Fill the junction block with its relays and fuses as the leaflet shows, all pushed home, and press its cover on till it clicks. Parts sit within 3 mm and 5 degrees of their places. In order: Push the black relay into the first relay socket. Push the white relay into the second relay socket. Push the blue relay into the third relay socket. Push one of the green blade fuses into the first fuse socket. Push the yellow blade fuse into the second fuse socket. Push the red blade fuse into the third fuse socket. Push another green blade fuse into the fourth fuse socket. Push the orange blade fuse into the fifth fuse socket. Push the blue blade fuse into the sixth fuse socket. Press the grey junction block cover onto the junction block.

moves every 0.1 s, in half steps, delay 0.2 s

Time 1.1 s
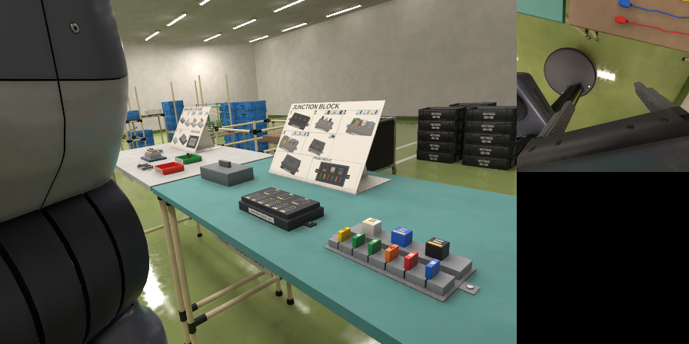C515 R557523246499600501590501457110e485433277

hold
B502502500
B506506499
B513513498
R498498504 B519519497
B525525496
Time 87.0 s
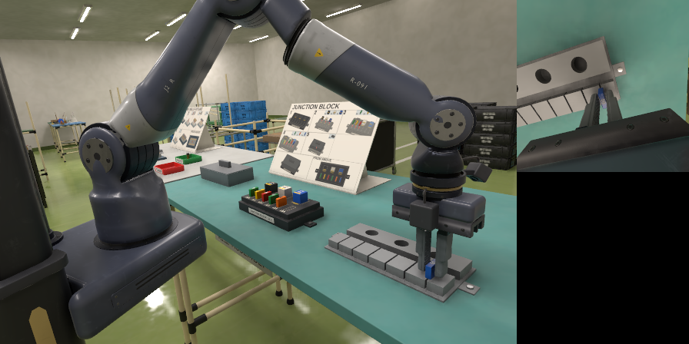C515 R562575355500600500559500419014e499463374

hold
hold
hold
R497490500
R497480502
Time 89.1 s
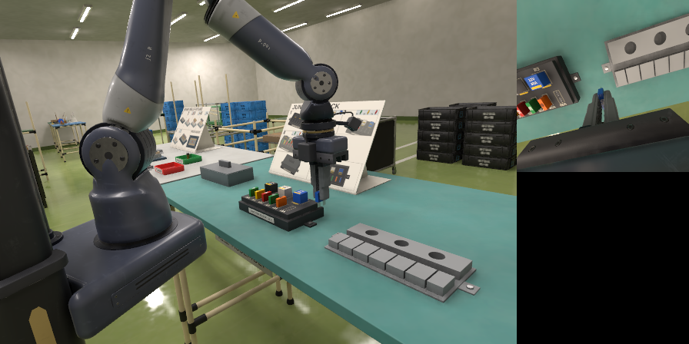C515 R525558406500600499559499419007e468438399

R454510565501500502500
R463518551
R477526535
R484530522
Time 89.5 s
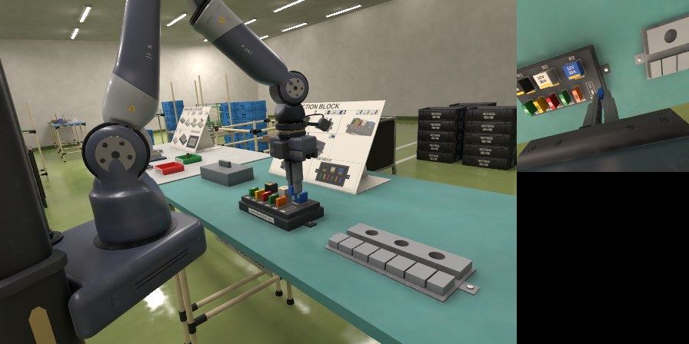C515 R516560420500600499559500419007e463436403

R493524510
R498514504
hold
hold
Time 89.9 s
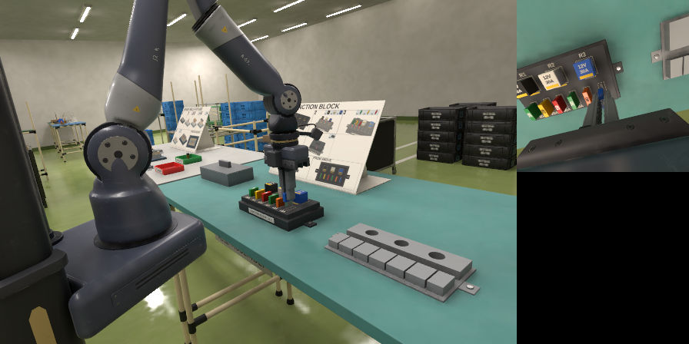C515 R513566424499600500559500419007e466438407

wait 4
R500498497
hold
hold
hold
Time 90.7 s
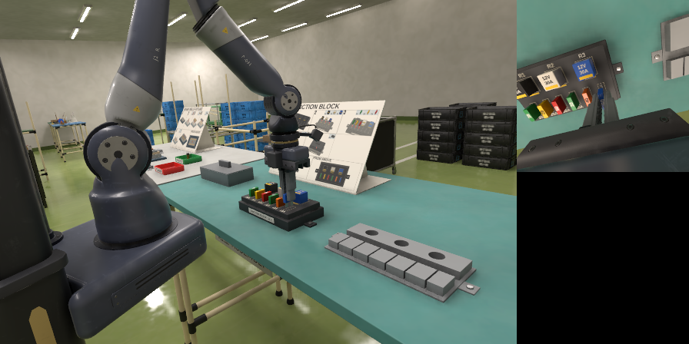C515 R513566424499600500559500419007e467438407

R498504501
R498508501
R500510500
R500512500
R499518498
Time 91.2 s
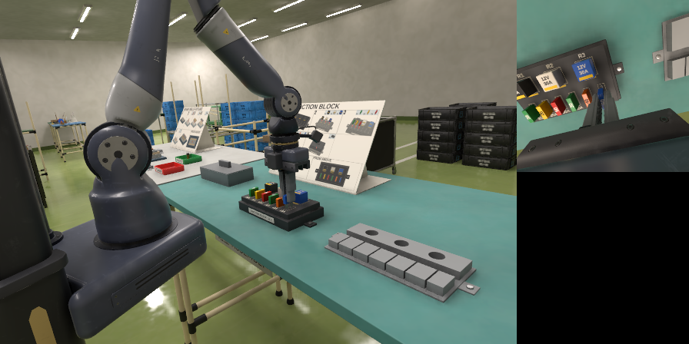C515 R513567424499600500559500419007e468439407

R499522498
R499532498
R499536498
R497536500
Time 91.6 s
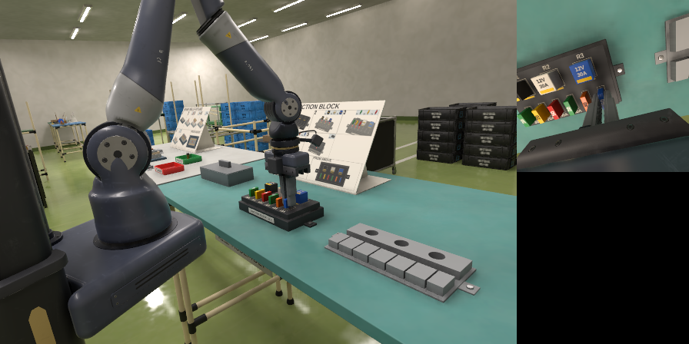C515 R513569424500600500559500419007e469440408

R497526500
R497512500
R497498500
R497496500
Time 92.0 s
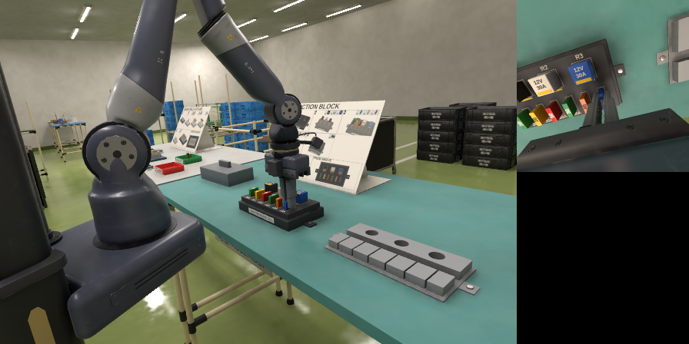C515 R513571424500600500559500419007e471440408

hold
hold
R499498498498500501510
R500500500498500501514
hold
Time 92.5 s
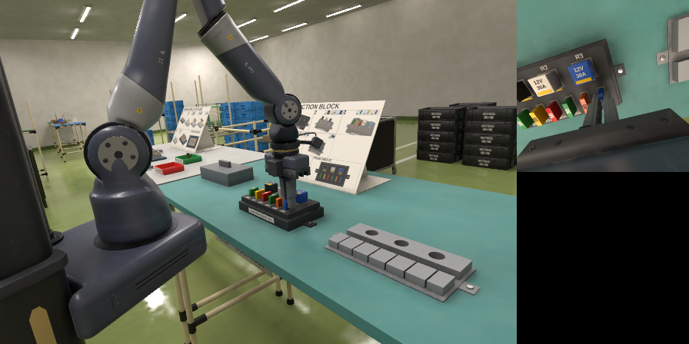C515 R513571424500600500559500419009e470440408

hold
hold
R499498498
R499492498
R498482501
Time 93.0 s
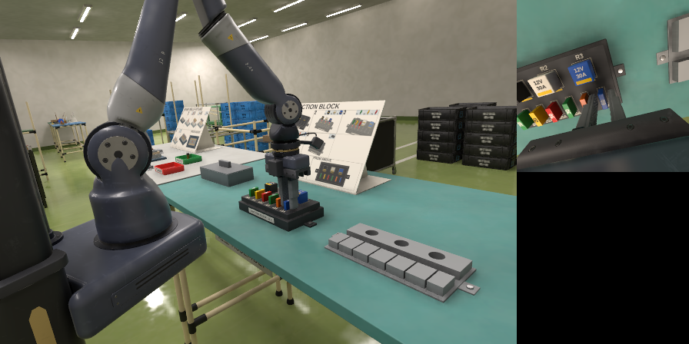C515 R513571424499600499559500419021e470440408

R496464505
R494450512500500500540
R489452526500500500540
R481464542500500500540
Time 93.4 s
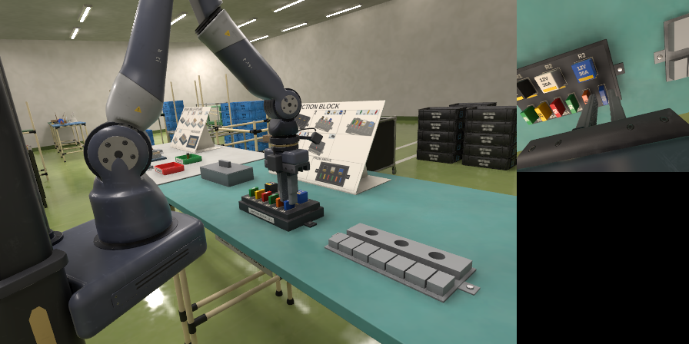C515 R513566424499600499559500419021e467438407

R474482562500500500540
R468494580503498500540
R461500590503498500540
R458500597
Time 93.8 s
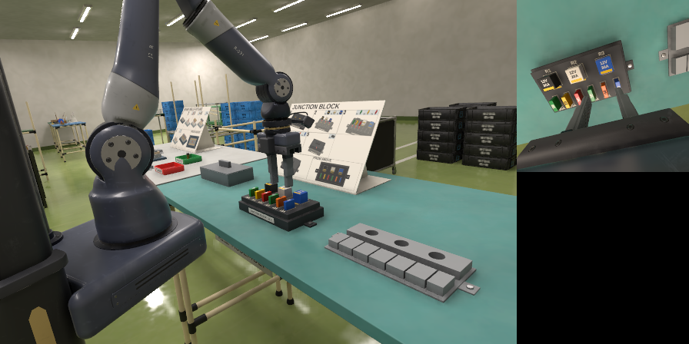C515 R508558436500600499559499419054e459436410

R458500600
R458500600
R457500603501498502500
R458500600
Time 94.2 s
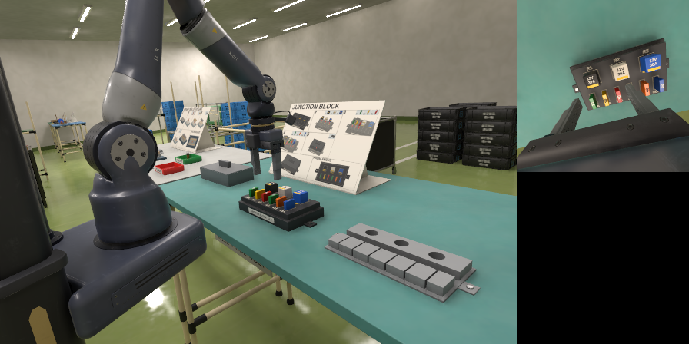C515 R500558455500600499560500420085e457437417

R458500600
R458500600
R459500601502498499500
R459500599
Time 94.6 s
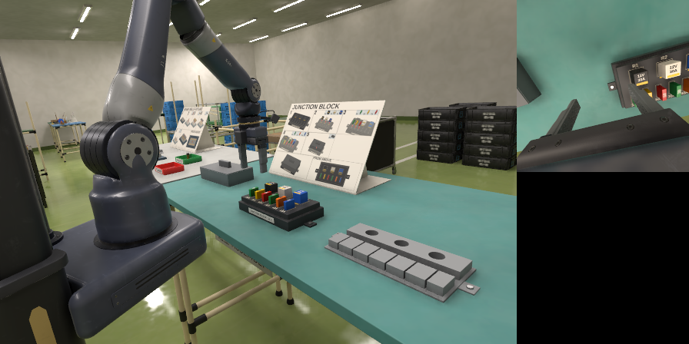C515 R490558477499600499560499420089e455440428

R459498599
R458498600
R458500600501498502500
R458500600
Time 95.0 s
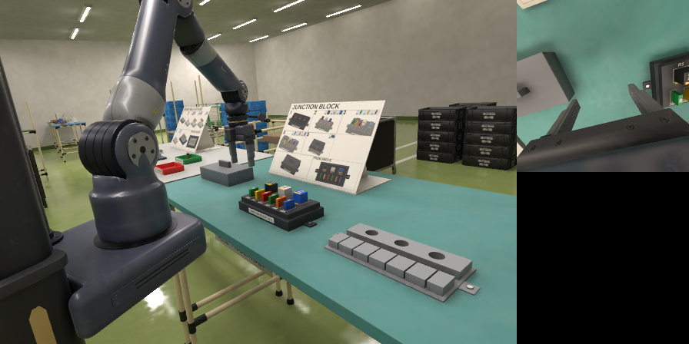C515 R481558500500600499561499421089e453446440

R458498600503498500500
R460498596
R464500588
R467502575
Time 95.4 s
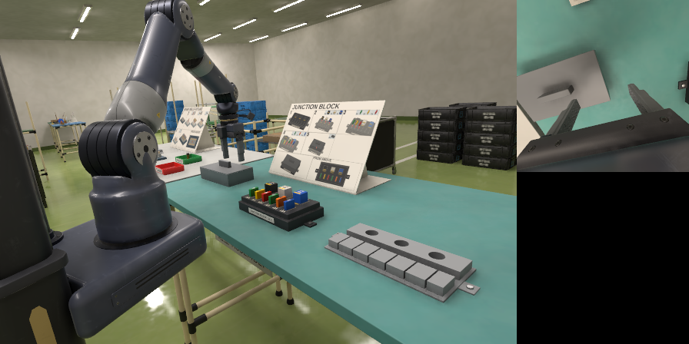C515 R471558522500600499562499421089e450454453

R475502557
R483504541
R491504522
R496502508
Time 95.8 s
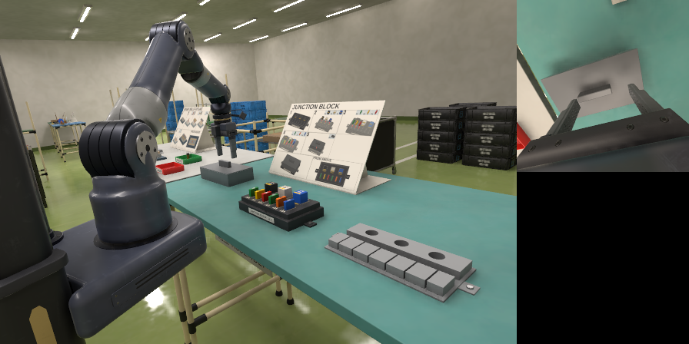C515 R463559539500600499562499422089e447465463

hold
hold
hold
hold
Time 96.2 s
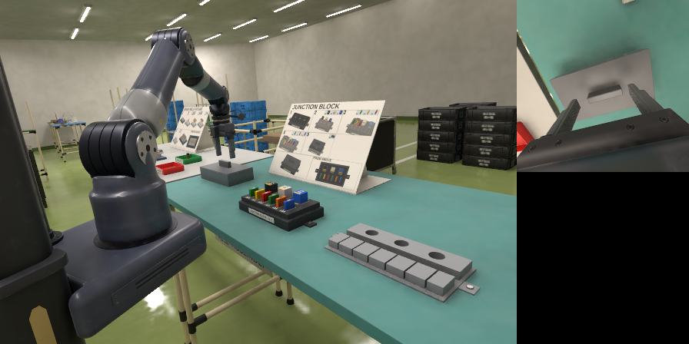C515 R462560542500600500562500422089e446467466

hold
R502498496
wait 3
R499498496
R499500496500498500500
R495510494
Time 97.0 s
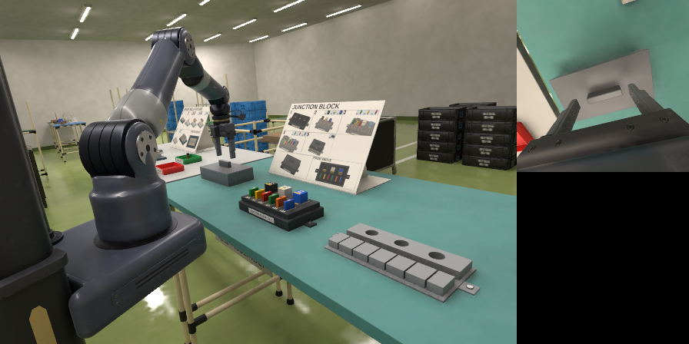C515 R462560542500600500562500422089e446467466

R494522492
R494530492
R495534494500500500489
R496526495
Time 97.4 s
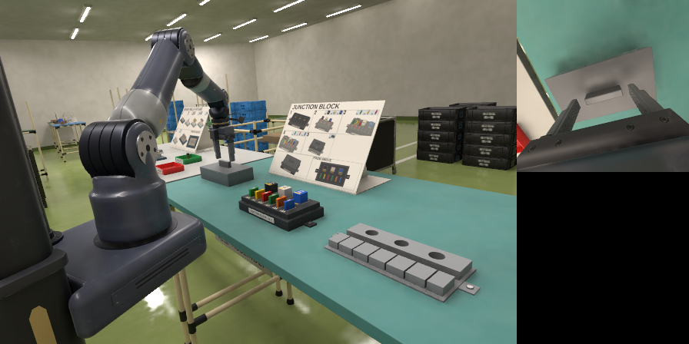C515 R461564541500600500563500422089e446467466

R499514496
hold
hold
R500498497
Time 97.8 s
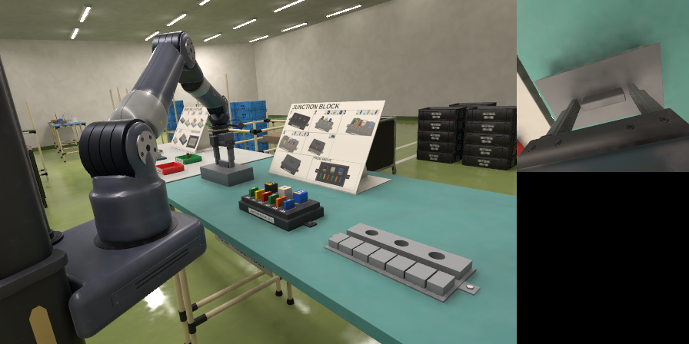C515 R461569541500600500563500422089e446469467

R500498497500500500460
R500498497500500500460
R500498497500500500460
R500496497500500500490
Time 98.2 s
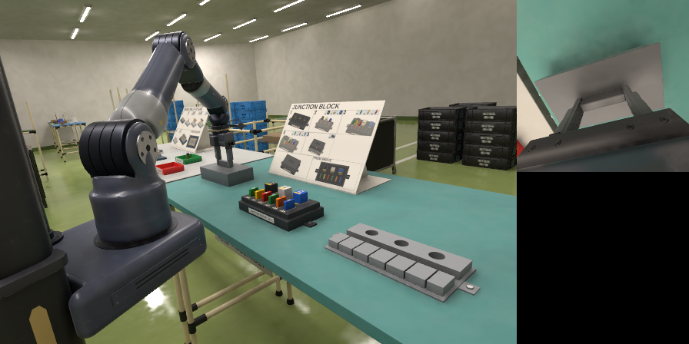C515 R461569541500600500563500422070e446469467

R502490496500500500490
R502478493500500500490
R507450482
R513426470
R521420454
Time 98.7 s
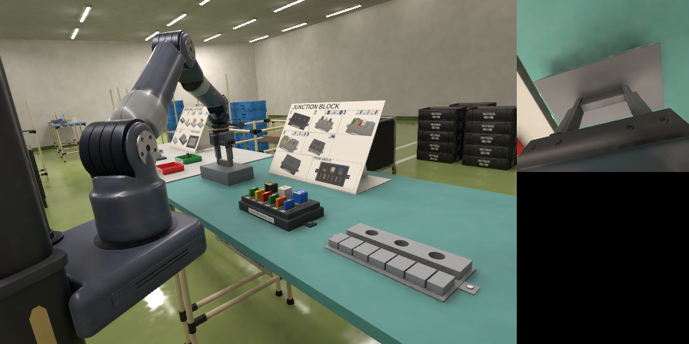C515 R461567540500600499563499422069e446468467

R526428442
R534452426500502500500
R541476411
R545492403
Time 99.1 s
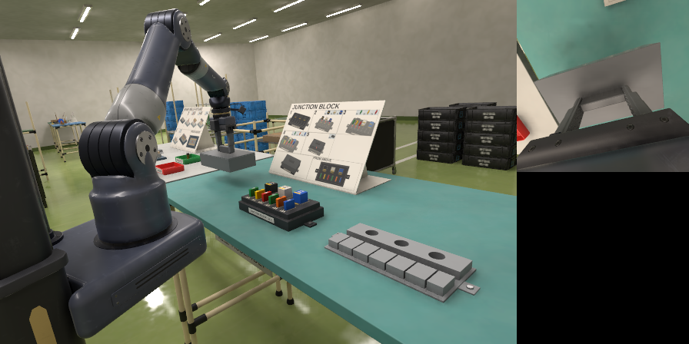C515 R465551532500600500563500422069e447457456

R545496401
R545498398500502500500
R545498398
R547498397498502501500
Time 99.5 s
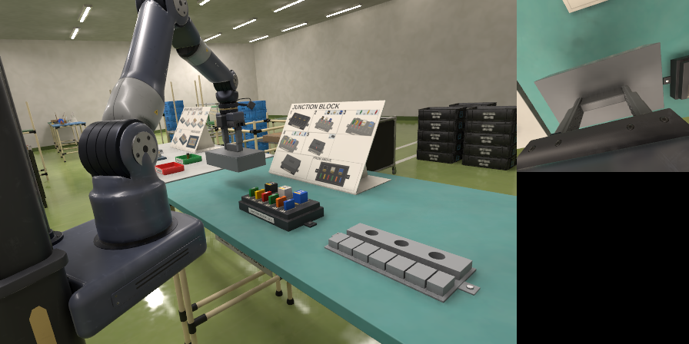C515 R475549511500600500562500422069e449446442

R547498399
R546498402
R545498401499502498500
R547498399
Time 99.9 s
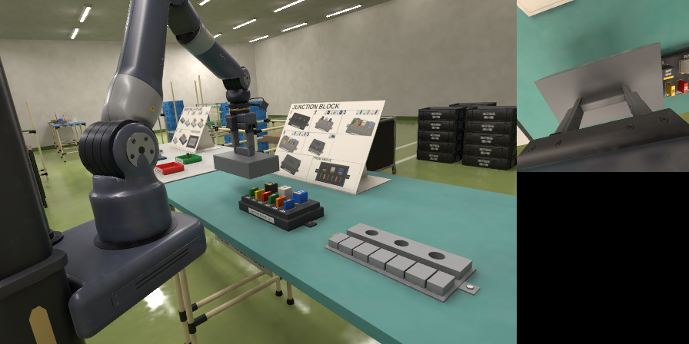C515 R485549489499600500561501421069e452440429

R547498399
R546498402498502501500
R544498406
R539498415499502498500
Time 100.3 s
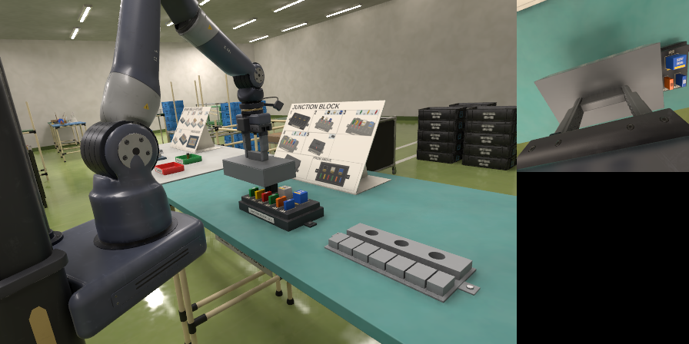C515 R496549467499600500560501420069e453436418

R533500427
R526508445
R518518461
R512528476
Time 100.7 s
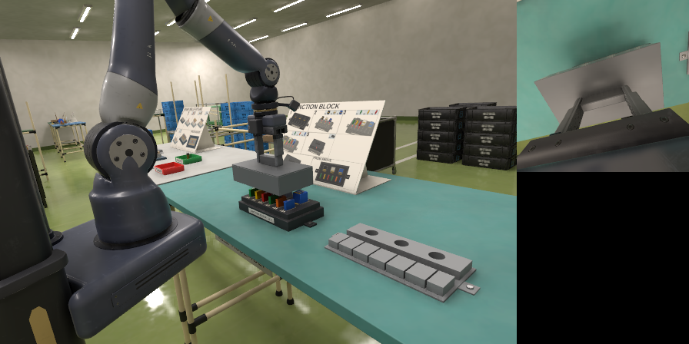C515 R504549449499600500559501419069e453434410

R506532488
R502524496
R502512499
hold
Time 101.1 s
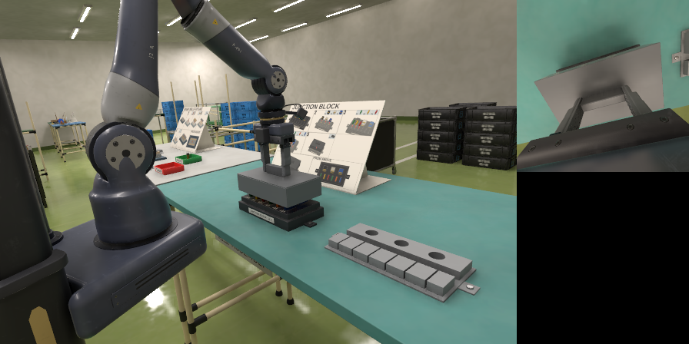C515 R507555443499600500559500419069e457436410

hold
hold
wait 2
R497500502
hold
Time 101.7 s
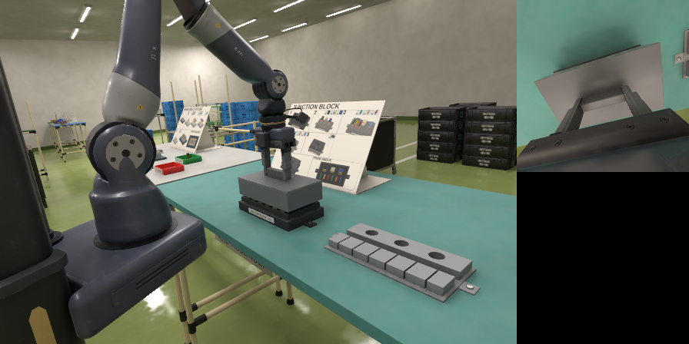C515 R508556443500600500559500419069e459436411

hold
hold
R499502498
R499506498
R499510498
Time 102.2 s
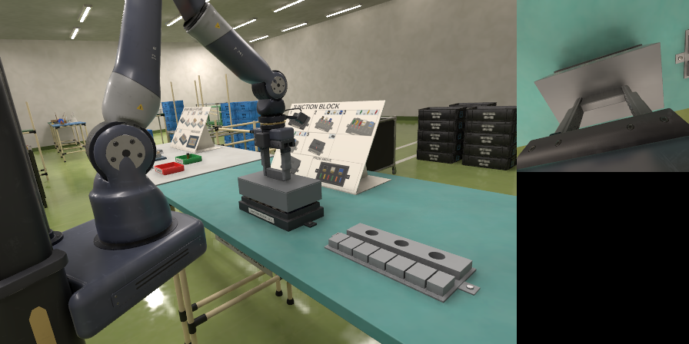C515 R507557443500600500559500419069e459436411

R500512497
R500514497
R500516500
R500518500
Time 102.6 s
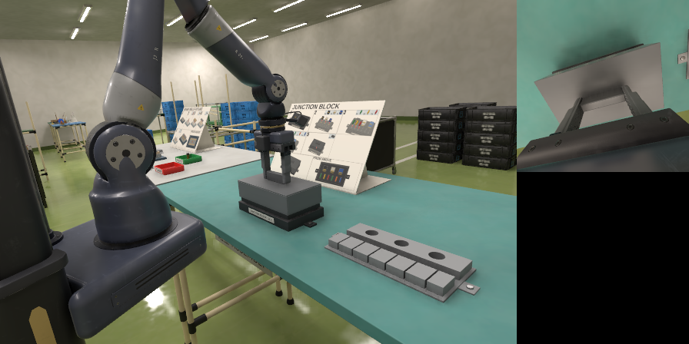C515 R507559443499600500559500419069e460437412

R499518498
R499520498
R500524500500500500500
R500526500
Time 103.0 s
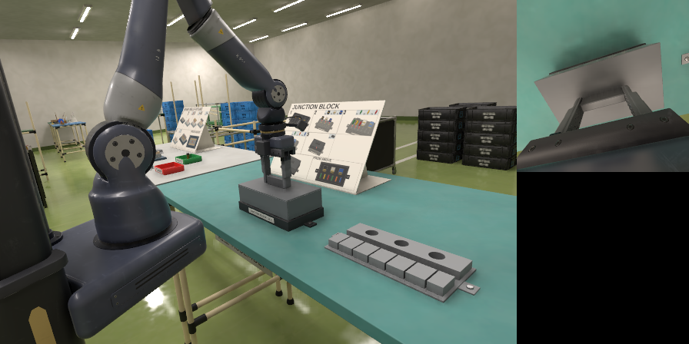C515 R507562443500600500559500419069e462438413

R500522500
R500508500
R500496500
R500494500
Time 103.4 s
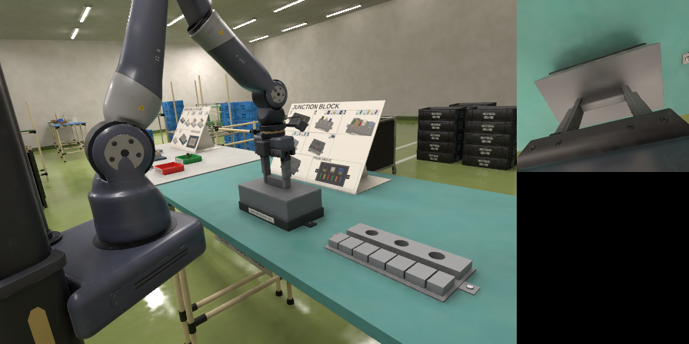C515 R507562443500600500559500419069e462438414

hold
hold
R500496500500500500510
R500498500500500500513
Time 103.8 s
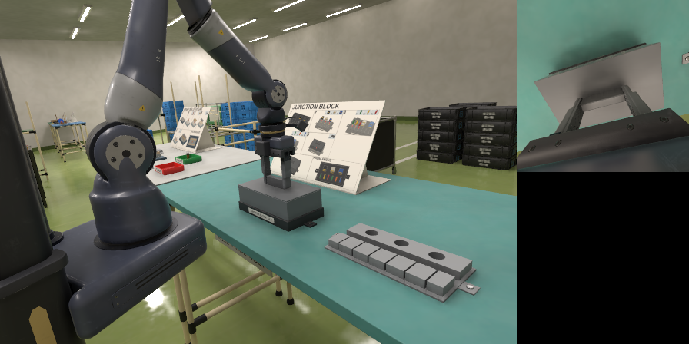C515 R507562443500600500559500419069e462438413

R499500498
R499500498500500500508
R499494498
R499482498
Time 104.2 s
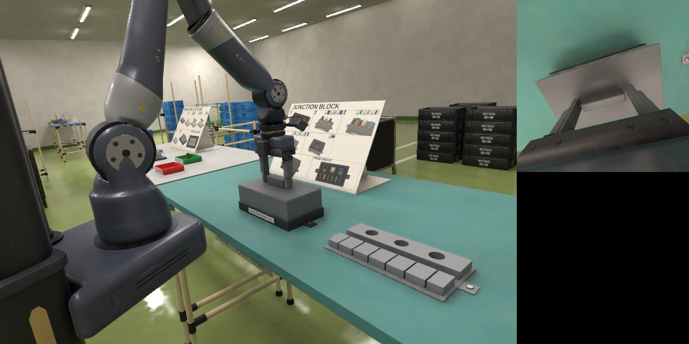C515 R507562443500600500559500419087e462437413

R494454495
R488428491
R481416485
R475418481
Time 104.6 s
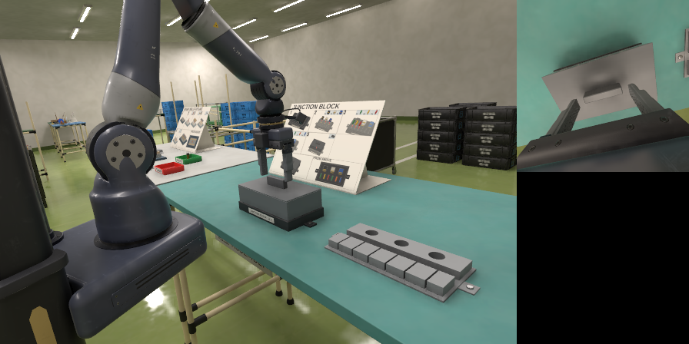C515 R506552442500600500559500419090e454434409

R475438481
R479466486
R487486490
R494496495
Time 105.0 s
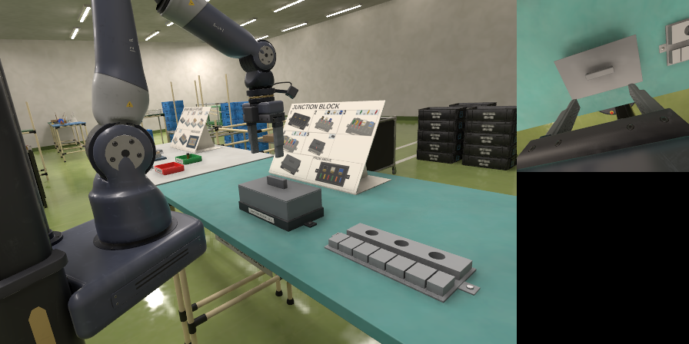C515 R501539439500600500559500419090e444431402

hold
hold
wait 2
R499500498
hold
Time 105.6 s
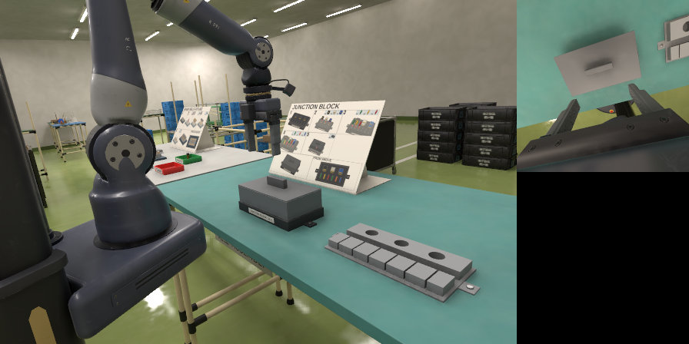C515 R500538438500600500559500419090e441431400

hold
hold
hold
hold
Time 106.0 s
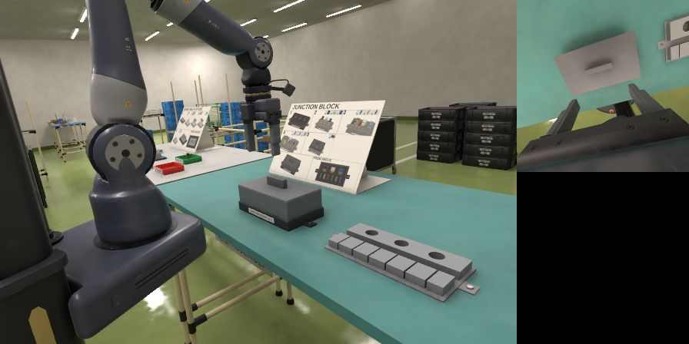C515 R500538438500600500559500419090e441431400

hold
hold
hold
hold
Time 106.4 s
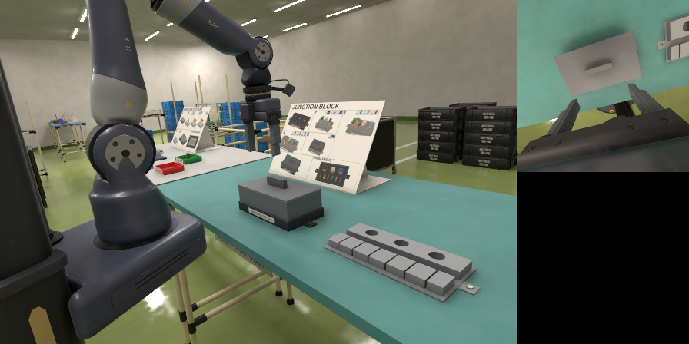C515 R500538438500600500559500419090e441431400

hold
hold
hold
hold
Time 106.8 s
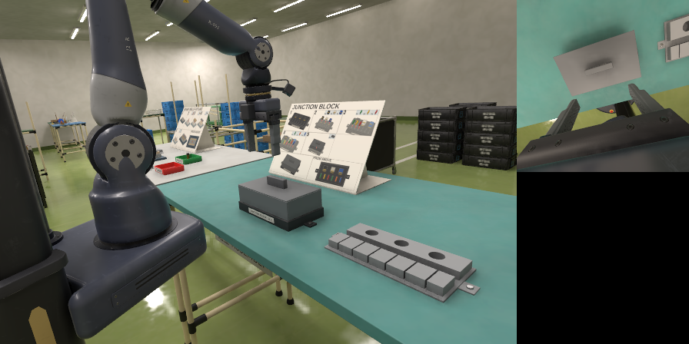C515 R500538438500600500559500419090e441431400

done
